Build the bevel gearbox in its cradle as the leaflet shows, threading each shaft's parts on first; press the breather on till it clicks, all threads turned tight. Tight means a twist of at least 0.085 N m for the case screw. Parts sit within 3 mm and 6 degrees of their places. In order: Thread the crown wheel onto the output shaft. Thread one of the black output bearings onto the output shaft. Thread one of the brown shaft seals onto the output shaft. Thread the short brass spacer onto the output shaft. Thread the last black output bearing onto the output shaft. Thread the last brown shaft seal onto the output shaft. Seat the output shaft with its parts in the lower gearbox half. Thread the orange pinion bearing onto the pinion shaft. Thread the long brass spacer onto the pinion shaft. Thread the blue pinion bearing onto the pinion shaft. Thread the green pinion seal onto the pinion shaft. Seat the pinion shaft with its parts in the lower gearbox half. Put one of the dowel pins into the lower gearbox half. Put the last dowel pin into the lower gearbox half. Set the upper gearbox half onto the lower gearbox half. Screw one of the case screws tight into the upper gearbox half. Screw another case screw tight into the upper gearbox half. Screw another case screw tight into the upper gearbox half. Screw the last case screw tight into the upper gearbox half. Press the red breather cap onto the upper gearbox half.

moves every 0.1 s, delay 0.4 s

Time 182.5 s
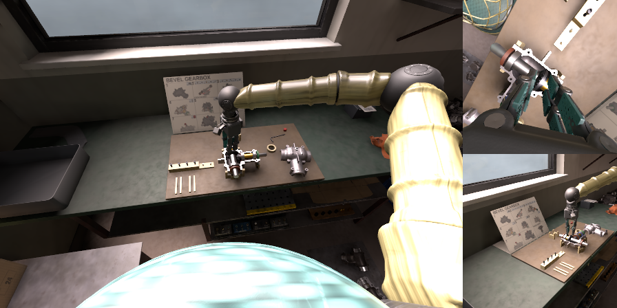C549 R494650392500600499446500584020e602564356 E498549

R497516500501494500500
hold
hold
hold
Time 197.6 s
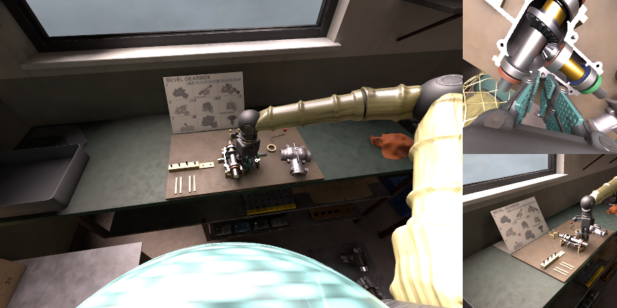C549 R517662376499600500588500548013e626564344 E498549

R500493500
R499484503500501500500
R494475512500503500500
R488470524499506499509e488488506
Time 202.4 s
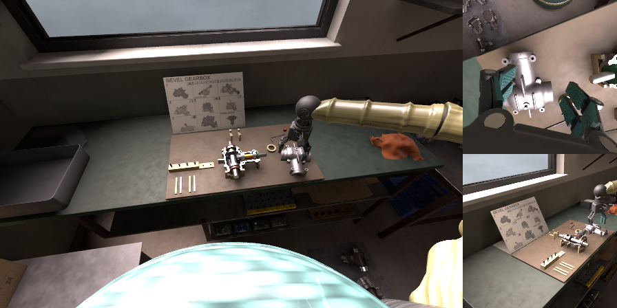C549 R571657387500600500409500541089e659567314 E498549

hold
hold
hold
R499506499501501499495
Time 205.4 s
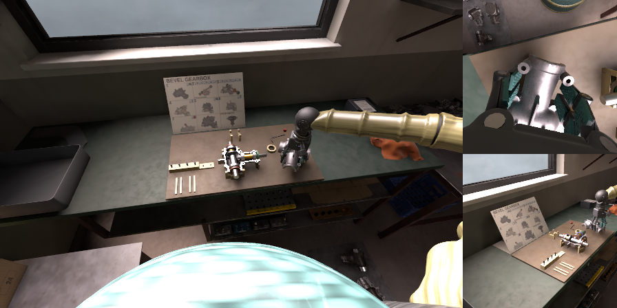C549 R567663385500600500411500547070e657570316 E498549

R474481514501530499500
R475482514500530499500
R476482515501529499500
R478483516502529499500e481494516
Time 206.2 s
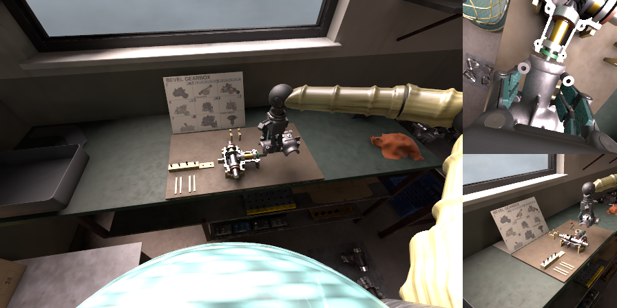C549 R544648395500600500480500598070e642564331 E498549

R486490514501530499500
R488492512500530499500e485497510
R489494511500529499500
R490495510500529499500
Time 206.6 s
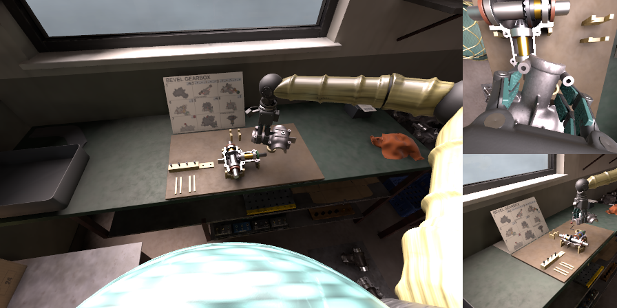C549 R536643402500600501526499597070e634561337 E498549

R492496508500530499500
R493497506500530499500
R494499504500529499500
R495500502499529499500e494502504
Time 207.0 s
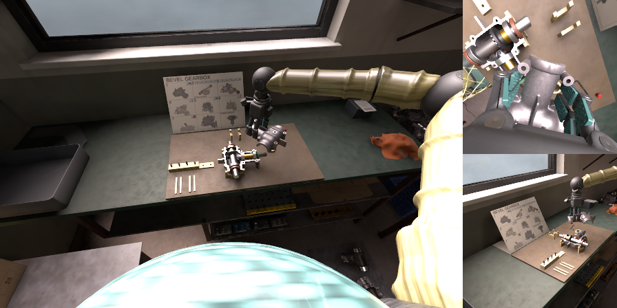C549 R530640408500600501567499575070e628560342 E498549

R496501499499530500500e499503501
R497502497499530500500
R497501495499529500500
R497502493499529499500
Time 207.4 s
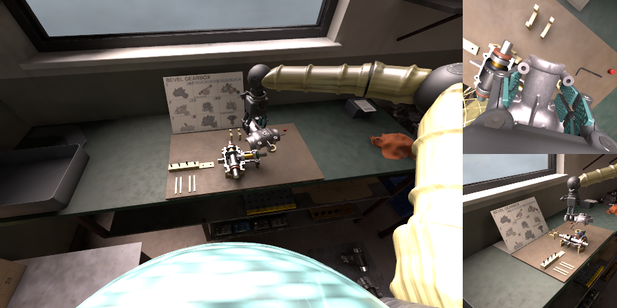C549 R527639411500600502593499536070e624557344 E498549

R496503490499530499500
R495504488499530500500
R495504486499529500500
R495505484499529500500e503504499
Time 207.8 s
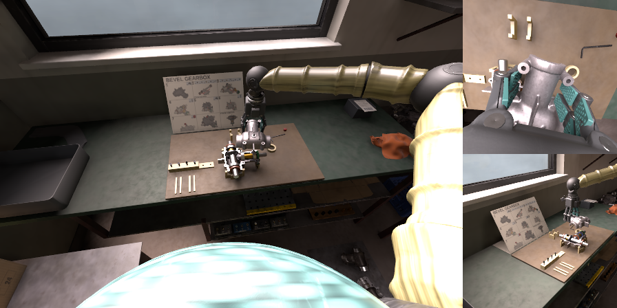C549 R526641411500600501599500490070e623558345 E498549

R493505483499530500500e503504499
R492507481499530501500e502501499
R490507480499530501500
R488507478499529500500
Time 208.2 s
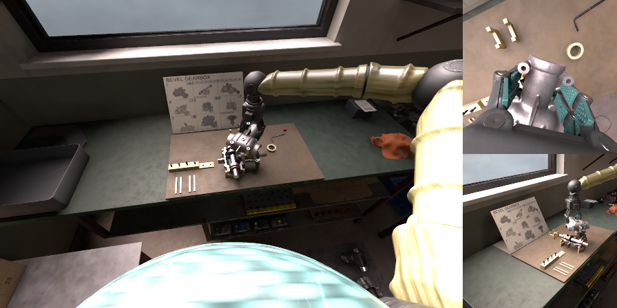C549 R524643406501600501584500446070e622556345 E498549

R487506478499528500500
R488505482499523501500
R490503486500516501500
R495501493500509501500
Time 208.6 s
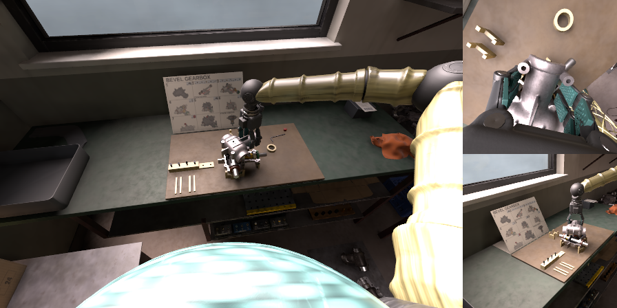C549 R520647398501600501550500413070e622557345 E498549

hold
R500498499499500502500
hold
R501498500
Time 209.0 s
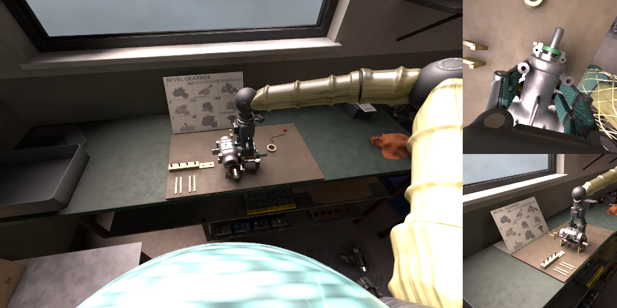C549 R515650390502600501517500401070e620556346 E498549

R506500500500501502500
R513502500
R516505500501500502500e514506492
R513507500502499502500e515508492
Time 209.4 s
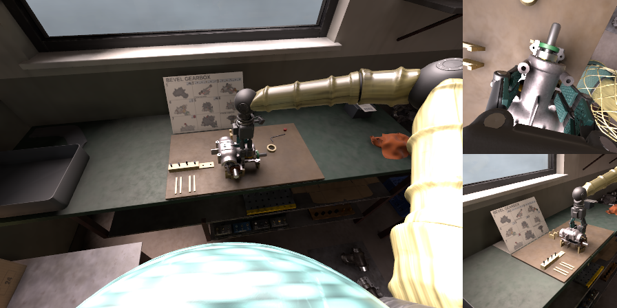C549 R515650389501600500514500401070e620556346 E498549

R507509500503499502500e509507495
R501509499504499502500e506506497
R500507498503499501500
R500504499502500501500
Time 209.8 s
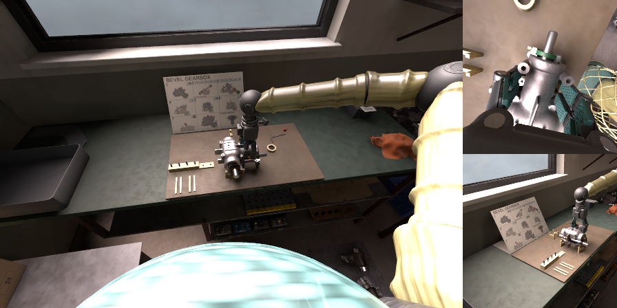C549 R520652390499600501514501401070e624557344 E498549

R500502501
R500501501501502501500
R499501502
R499500502501502500500
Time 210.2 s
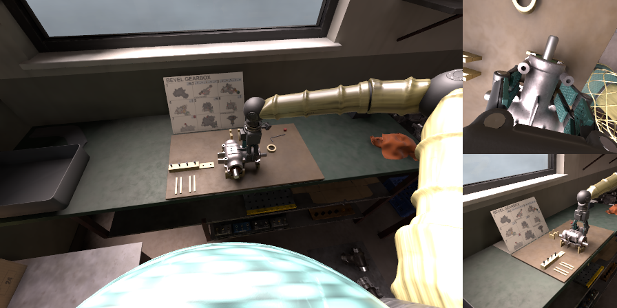C549 R522657389498600505515506401070e627560342 E498549

R499500502501503499500
R499501502500503499500
R498500502498501500500
R499500502496501500500
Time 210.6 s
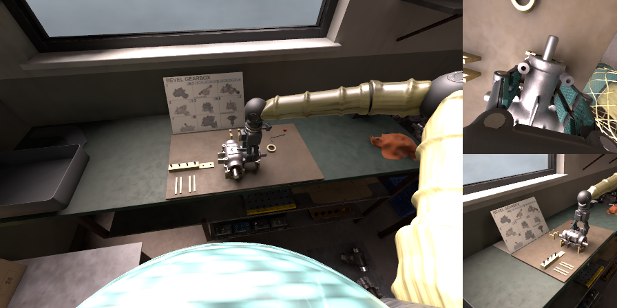C549 R522657390496600505514506401070e628561342 E498549

R499500500497501500500
R500501500498499500500
R500501499
R499501498498499499500
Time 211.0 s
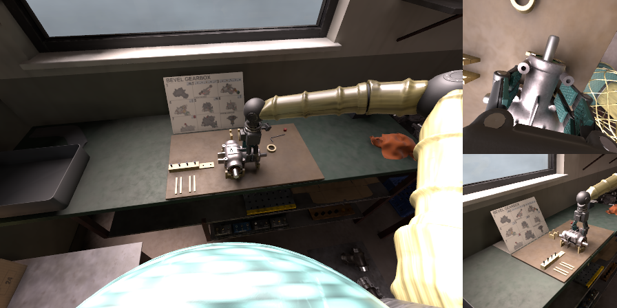C549 R522658390498600504513504401070e627561343 E498549

R499501497499498499500
hold
R499500498498499499500
R498498500498500500500
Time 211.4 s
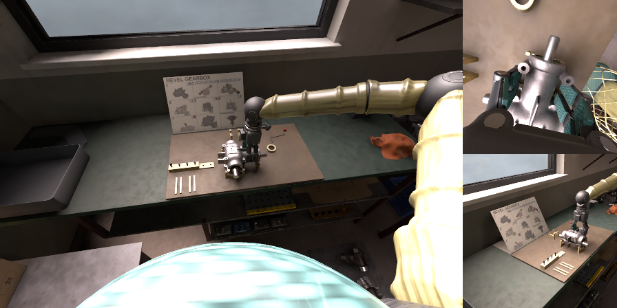C549 R522658390497600501514502401070e627561343 E498549

R497497500
R496498499
R496499499
R496500499
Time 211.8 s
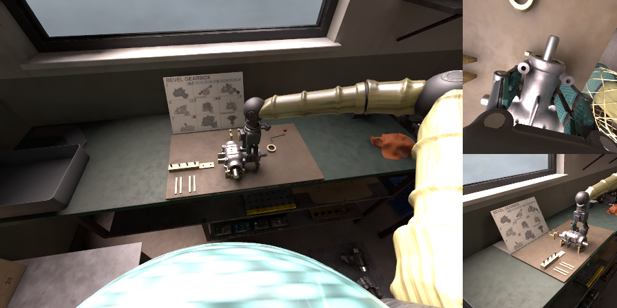C549 R522659390499600501514501401070e626561343 E498549

R497501499
R498502499
hold
R497500499
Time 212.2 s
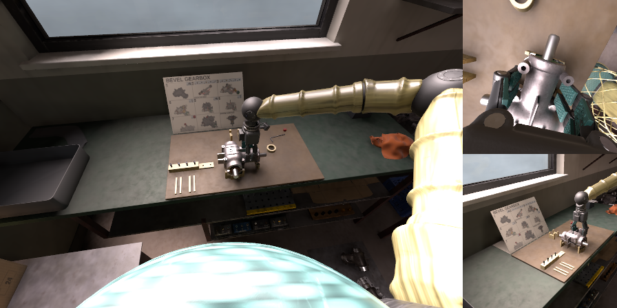C549 R521659390500600500514500401070e624561344 E498549

hold
hold
R497501499
R498501499
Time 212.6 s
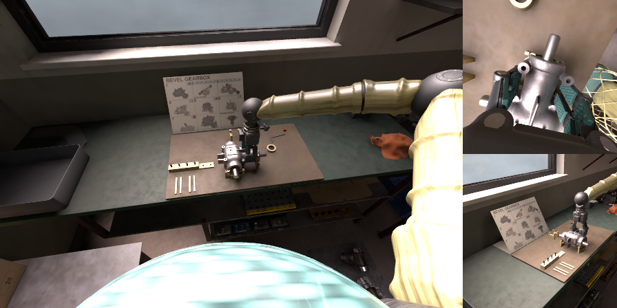C549 R521660390500600500514500401070e624561344 E498549

R499502499
R501502500
R503502500
R503502500
R503502500
R501502500
R499501500
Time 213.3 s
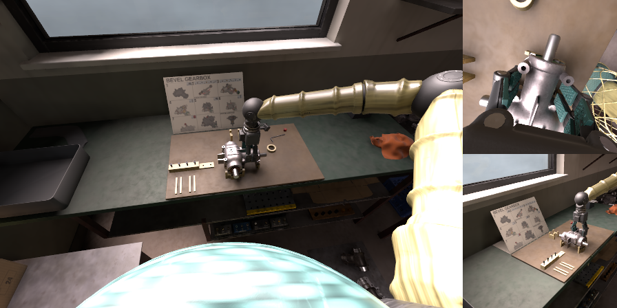C549 R521660390499600500514500401070e625562344 E498549

R497501499
R496501499
R496502499
R497503499
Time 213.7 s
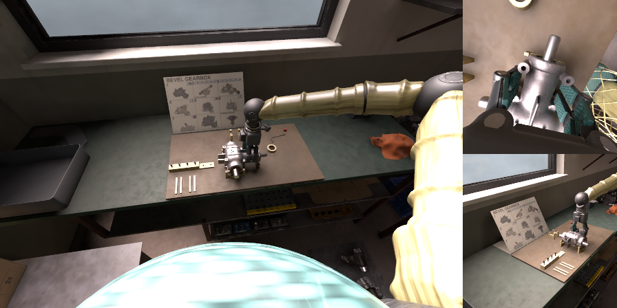C549 R522660390498600500514500401070e626562344 E498549

R499502500
hold
hold
R499503500500500501516
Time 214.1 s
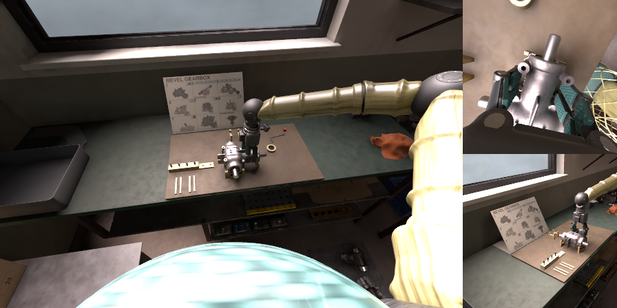C549 R521661390499600500514500401070e625562344 E498549

hold
hold
hold
R500500499
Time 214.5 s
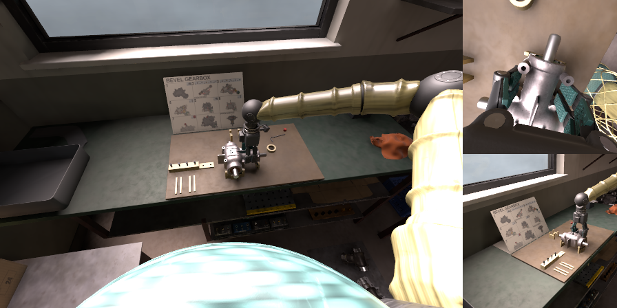C549 R521661390500600501514501401070e624562345 E498549

hold
hold
hold
R500491500
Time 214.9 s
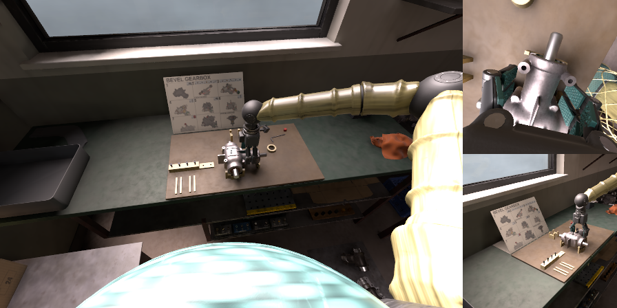C549 R521662390499600501514501401086e625562344 E498549

R499480500
R497466500e503487496
R492459499500499500488
R478465496500491500500
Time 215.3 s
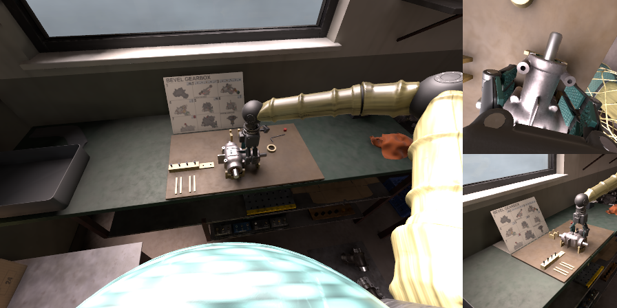C549 R521661390499600500514501401086e625562344 E498549

R463476494500482500477
R455486492499474499500
R453492491500468499486e464500519
R455496491500466500500
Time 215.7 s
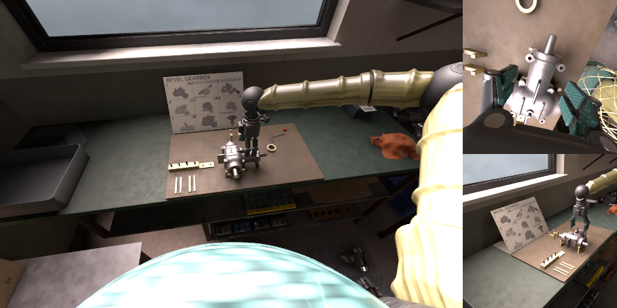C549 R518646390498600501516501401080e625556343 E498549

R456499491500466501486
R456502491500465501500
R457506492500465500486
R459512493500466500500
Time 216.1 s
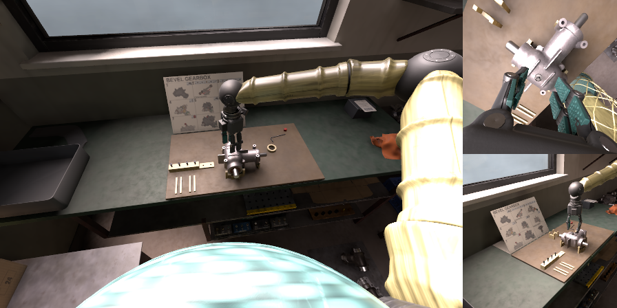C549 R499641386500600500556500417050e612553350 E498549

R461519494501467501495e466517512
R462526494501471501500e467521511
R463530495500477501500e465522510
R468528496500487500500e467520508
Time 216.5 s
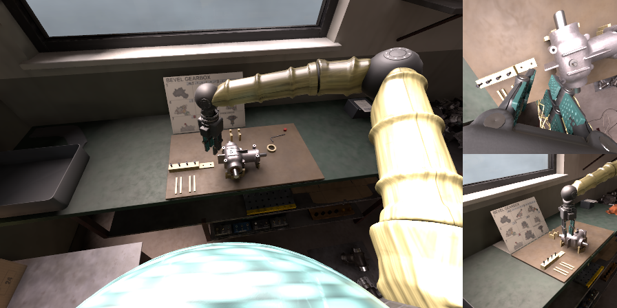C549 R480643383500600499590500457025e596555357 E498549

R475522497501496500500e476515505
R487511499e488506502
R497504499
hold
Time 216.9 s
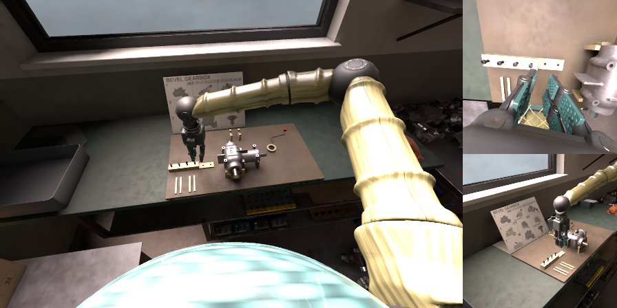C549 R463654380500600499600500496022e579563362 E498549

R500500500
R500501500500500500497
R500505500
R500509500
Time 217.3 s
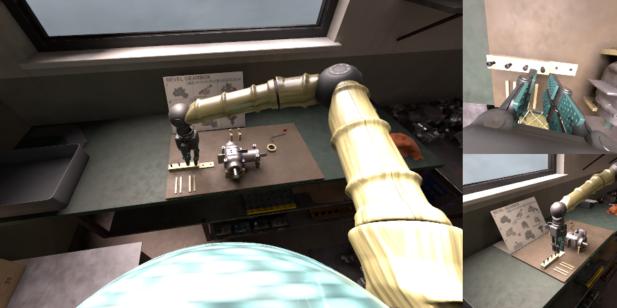C549 R458658380500600500600500497022e572566364 E498549

R500513500
R500515500
R500512500
R500507500
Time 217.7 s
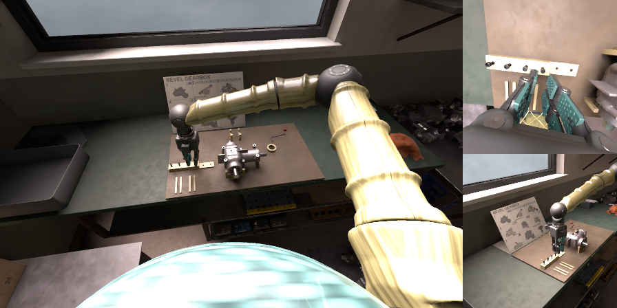C549 R458660380500600500600500497019e572567364 E498549

hold
hold
R500500500500500500481
hold
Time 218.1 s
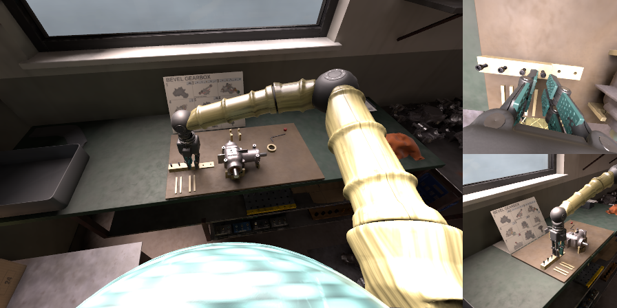C549 R459665380500600500600500497019e571570364 E498549

hold
hold
hold
hold
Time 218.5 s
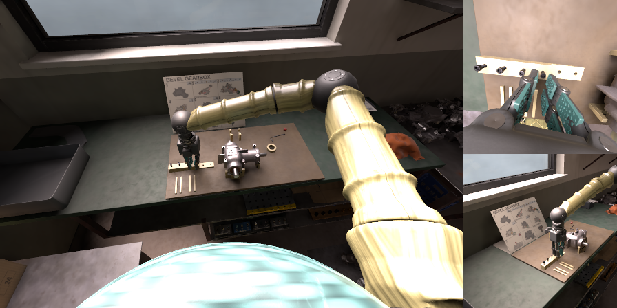C549 R459666380500600500600500497010e571570364 E498549

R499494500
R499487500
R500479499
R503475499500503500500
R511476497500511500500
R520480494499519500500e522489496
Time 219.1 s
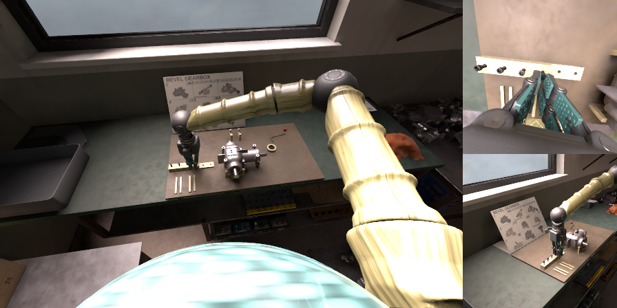C549 R458665380500600500600500497009e571570364 E498549

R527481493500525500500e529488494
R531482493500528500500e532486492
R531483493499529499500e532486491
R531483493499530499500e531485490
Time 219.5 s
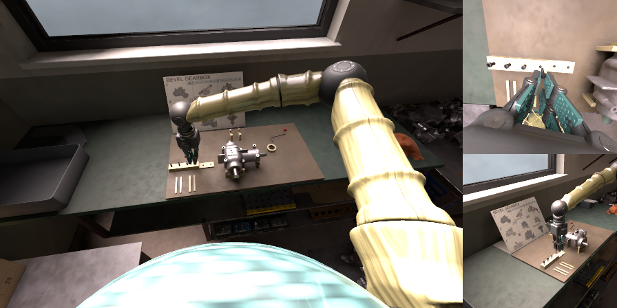C549 R461655380500600500599500489009e575563363 E498549

R532483494499530499500e531486489
R532483494499528499500e530487488
R526487495499523499500
R518491497500517499500
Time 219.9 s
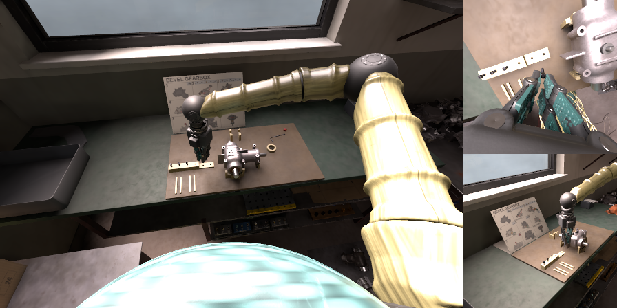C549 R473648376499600500587501450009e588558360 E498549

R509495499500509499500
hold
hold
hold
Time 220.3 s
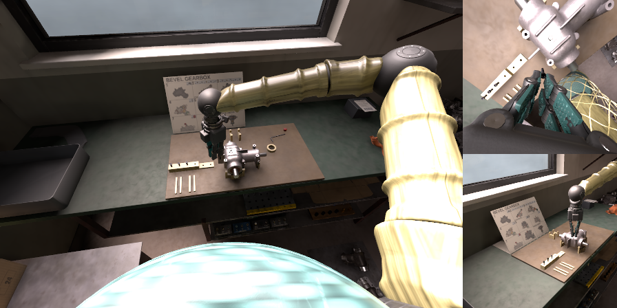C549 R486641374499600500559500419009e601552355 E498549

R502503502
R504506503
R503508502
R502509501
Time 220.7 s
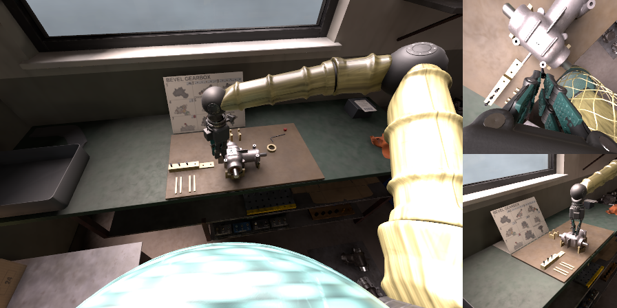C549 R489639373500600500553500415009e603551353 E498549

R501507500
R500505500
hold
hold
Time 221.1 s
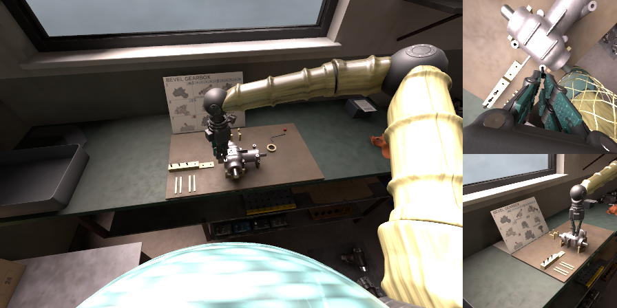C549 R490642374500600500553500415009e604552353 E498549

hold
R499506500
R499513500
R500516500
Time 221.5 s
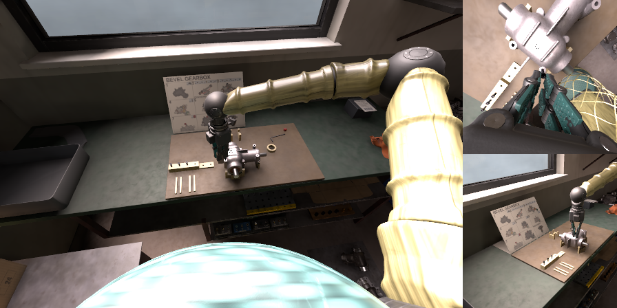C549 R491644375500600500553500415009e604553354 E498549

R500514500
R500510499e502508501
R500506500500500500510
R500503500500500500504
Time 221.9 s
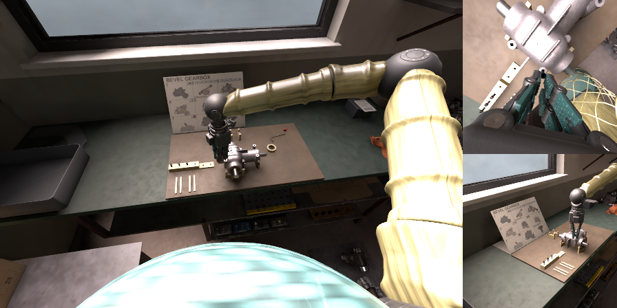C549 R490647375500600500553500415009e603554354 E498549

R500501500501500500500
R501500503
R502500506
R497500501
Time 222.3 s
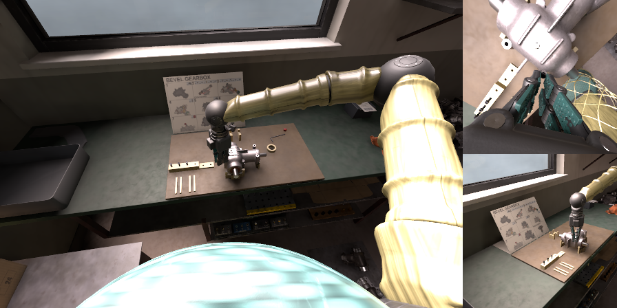C549 R491652375500600500553500415012e603558355 E498549

R490500496
R492500493
R499499493
R509499499
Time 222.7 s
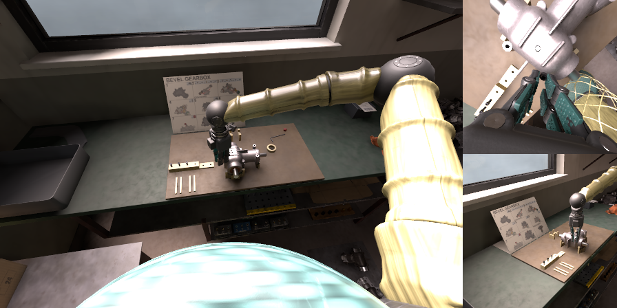C549 R491652376500600500553500415014e603558355 E498549

R513500506
R509500509
R499500507
R491500502
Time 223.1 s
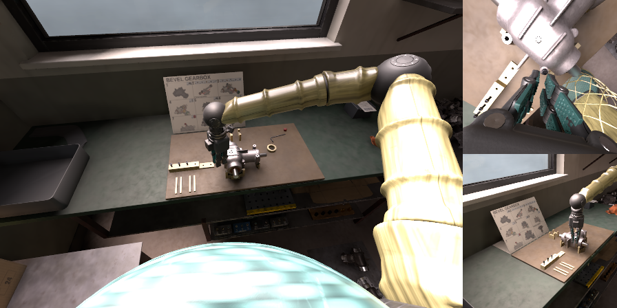C549 R490652373500600501553500415013e602557355 E498549

R487501496
R492500492
R500500493
R508500499e510504497
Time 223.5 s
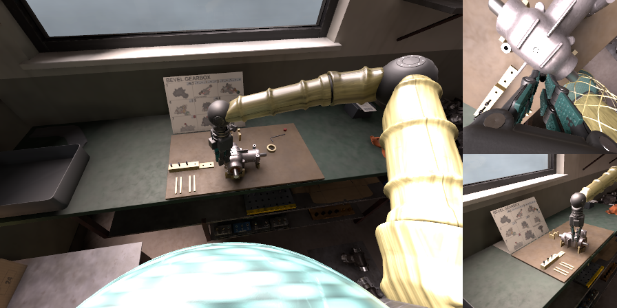C549 R492652376500600500553500415014e604558355 E498549

R512500506
R508500508
R499500507
R491500502
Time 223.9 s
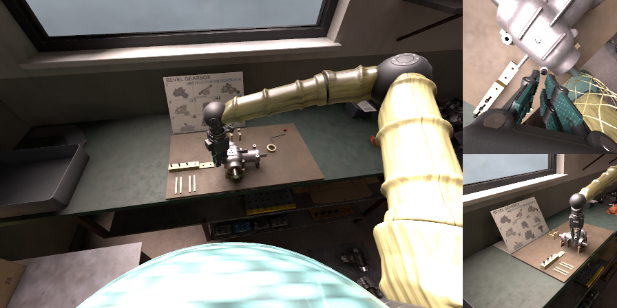C549 R490652373500600501553500415013e602557355 E498549

R488501496
R492500492
R500500493
R508500499
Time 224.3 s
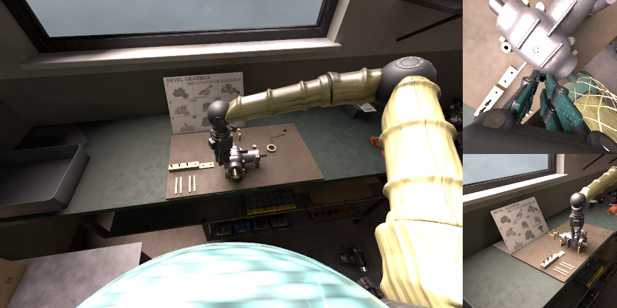C549 R492653376500600500553500415014e604558355 E498549

R512500505
R508499508
R499499507
R491500502500500500500
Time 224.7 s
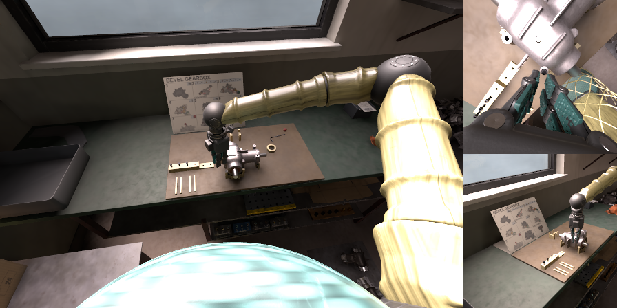C549 R490653373500600501553500415013e602558355 E498549

R488501495
R492500492
R500500493
R508500499
